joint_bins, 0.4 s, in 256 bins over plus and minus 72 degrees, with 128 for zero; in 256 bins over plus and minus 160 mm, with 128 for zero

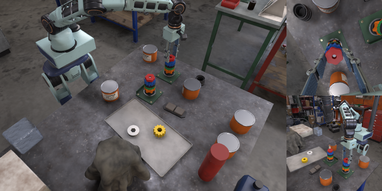R joints -8 57 55 64 -45 79 -120, 547 350 146, 1 0 -100, -5 -100 0, 48. Torso joints 434. Base. Camera 1063 -385 851, -46 46 -76, 71 70 -1

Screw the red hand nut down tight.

126 126 123 128 132 126 168 73 129 128 128 128
